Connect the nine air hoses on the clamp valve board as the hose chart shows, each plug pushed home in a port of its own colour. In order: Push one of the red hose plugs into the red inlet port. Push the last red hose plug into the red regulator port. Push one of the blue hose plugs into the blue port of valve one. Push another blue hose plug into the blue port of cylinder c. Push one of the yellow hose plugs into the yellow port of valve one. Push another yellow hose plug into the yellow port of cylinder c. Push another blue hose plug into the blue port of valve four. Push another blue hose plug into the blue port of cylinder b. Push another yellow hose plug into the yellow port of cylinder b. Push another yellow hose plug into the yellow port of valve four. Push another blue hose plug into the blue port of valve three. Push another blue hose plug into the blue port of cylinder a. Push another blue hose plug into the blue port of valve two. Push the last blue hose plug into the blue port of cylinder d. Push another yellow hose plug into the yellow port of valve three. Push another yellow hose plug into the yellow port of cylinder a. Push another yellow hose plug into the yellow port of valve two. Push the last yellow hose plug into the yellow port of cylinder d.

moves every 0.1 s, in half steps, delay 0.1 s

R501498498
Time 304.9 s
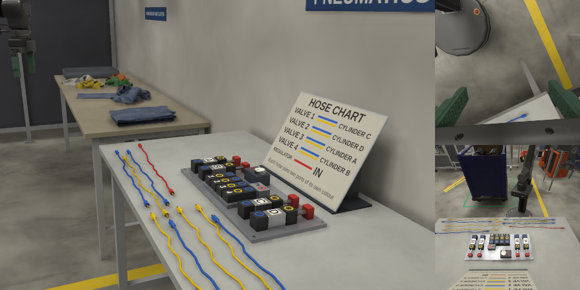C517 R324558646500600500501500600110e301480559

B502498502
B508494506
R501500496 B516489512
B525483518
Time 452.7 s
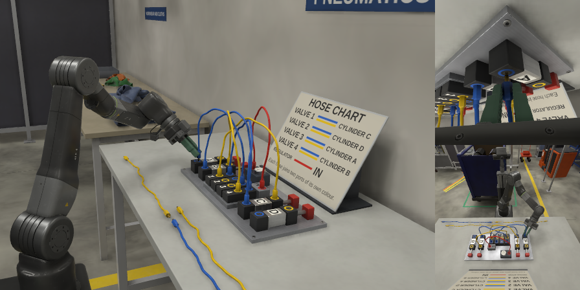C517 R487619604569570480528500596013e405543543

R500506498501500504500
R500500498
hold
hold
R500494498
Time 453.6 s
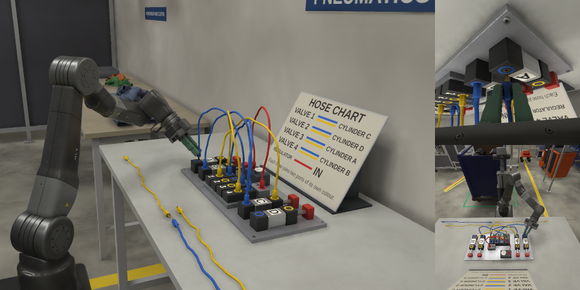C517 R487617604568571480528500596013e404542542

hold
R494498500
R490498501
R491502498
R497506497
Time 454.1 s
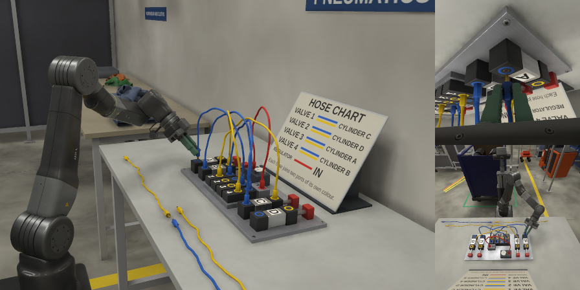C517 R485617604568571480528500596013e404542542

R500510498
R500512498
R500508498
hold
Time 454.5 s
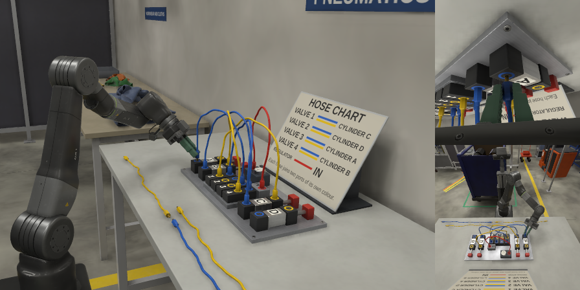C517 R485620604568571480528500596013e404543543

hold
R499510496
R499518496
R499522496
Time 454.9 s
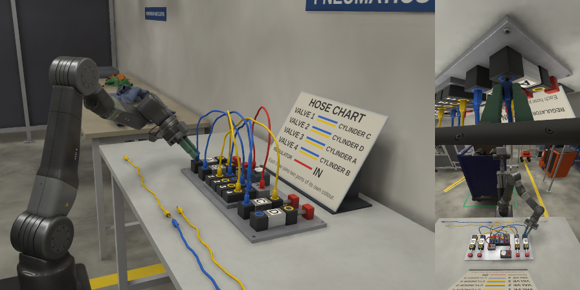C517 R485621604568570481527500596013e404543543

R499524496
hold
R499516496499500504500
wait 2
R499506496
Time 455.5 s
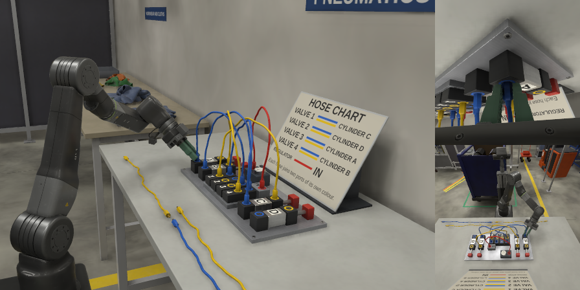C517 R485622604569570481527500596013e405543544

R499498496
R499496496
hold
hold
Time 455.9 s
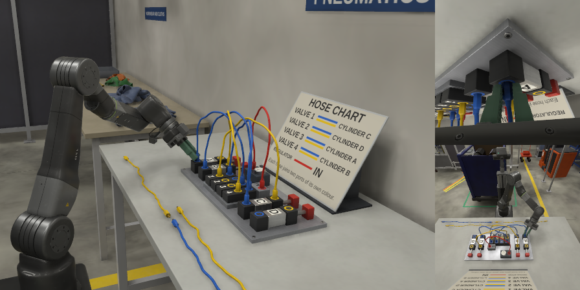C517 R485622604568571481527500596013e405543544

R499496496500500500515
R499496496500500500510
hold
hold
hold
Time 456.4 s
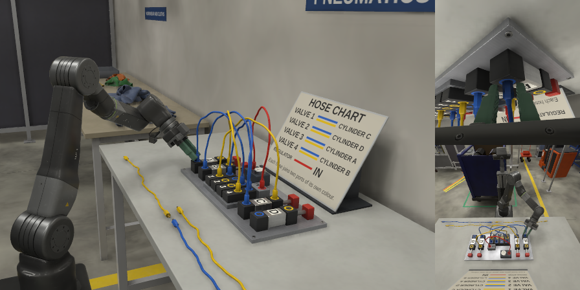C517 R485622604568571480527500596023e404543543

hold
R490492501503502503500
R474480504506504507500
R458470498512508514500
R448468480519512520500
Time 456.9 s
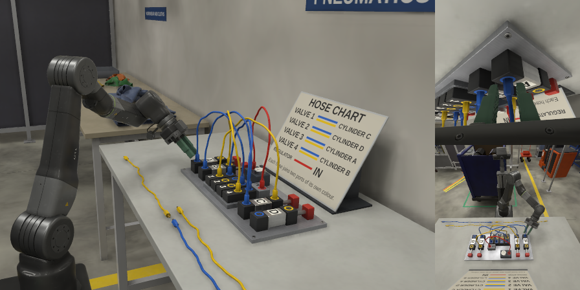C517 R480618605563576482531498595023e402541541

R453472452525516525500
R467486426525516527500
R480498412523516527500
R489504408523516527500
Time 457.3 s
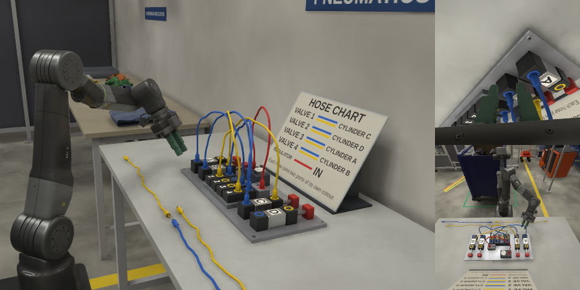C517 R472615591546589491543487589023e397536524

R495508406523516527500
R497508406523516527500
R499508405523516527500
R503506406523516527500
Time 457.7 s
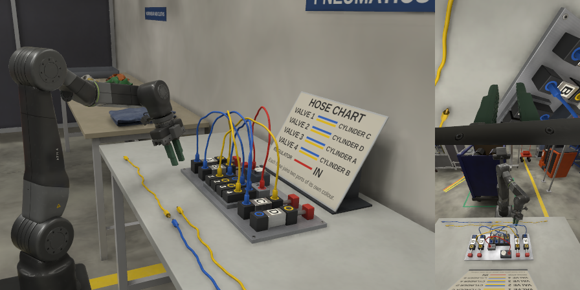C517 R472617570526597504556482581023e392534508

R506506408523516527500
R506506408523516525500
R506506408523516525500
R506506408523516527500
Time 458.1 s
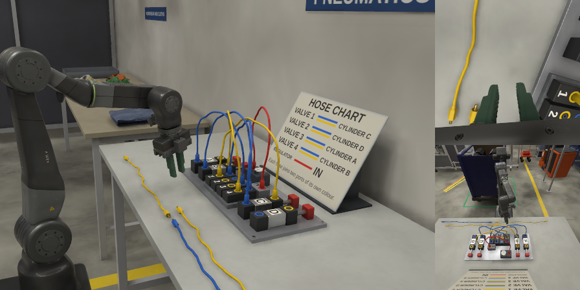C517 R473618550508598520569480569023e387534503

R508506407521516528500
R510506407521516526500
R512506408521516526500
R512504408523516527500
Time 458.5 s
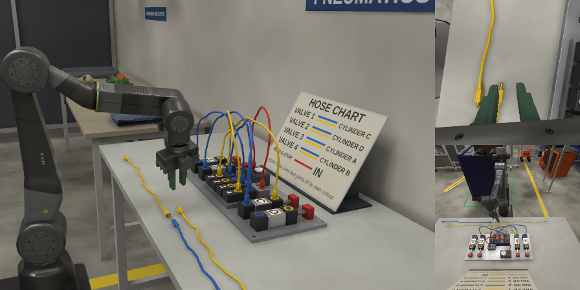C517 R475619530492593537581484557023e392534504

R512506408523516527500
R510508407521516528500
R509512413521514528500
R510516423523514527500
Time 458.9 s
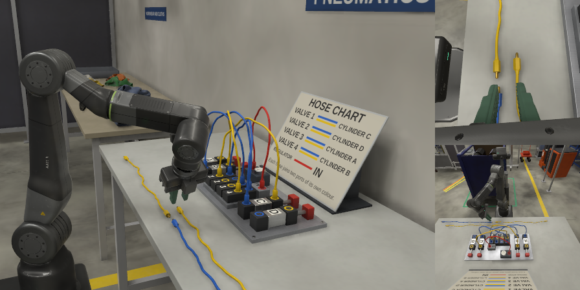C517 R478621510480581555589492544023e407535501

R510520440520514522500
R505524462515510517500
R501520481507506511500
R499512494
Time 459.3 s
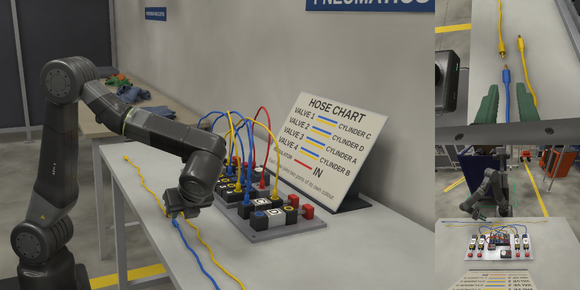C517 R480626500475571566593500536023e419539495

R498502500500500500500
hold
hold
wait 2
R497500503
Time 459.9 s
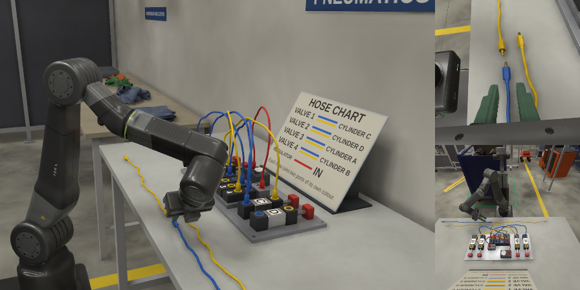C517 R479626500475571566593500536023e420539495

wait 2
R499498502
hold
R497502505
R488512528498498500500
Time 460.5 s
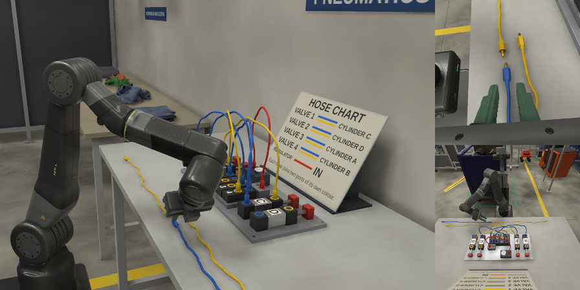C517 R479626500475571566593500536023e419539495

R480522552
R480530550
R486532533
R493530514
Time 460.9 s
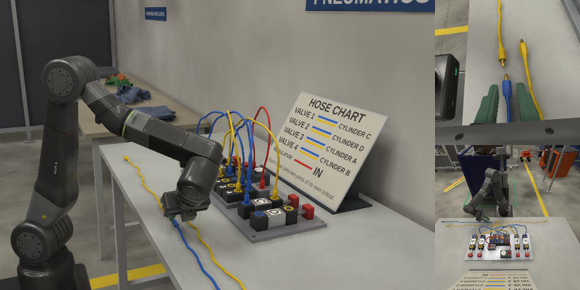C517 R476632509474571565593500537023e418538498

R497524505
R498514500
hold
hold
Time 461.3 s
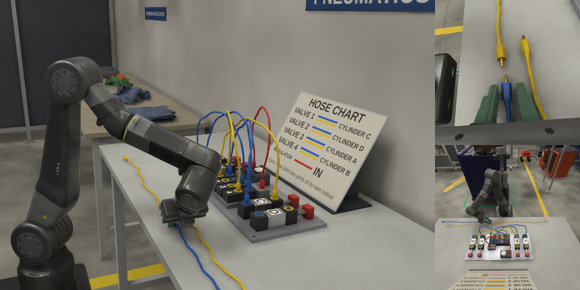C517 R475636511474571565593500537023e420539498

R498500500500500500477
hold
hold
hold
hold
